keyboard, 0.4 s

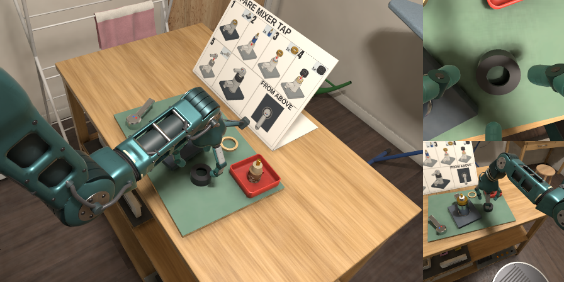R 40 700 579, -1 100 0, -31 0 -95, 76, tips 0 -46 153, 40 23 152, -40 23 152. Base. Camera 778, 7 73 68, 100 -9 0

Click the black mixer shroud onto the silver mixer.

> d3 f13 s5
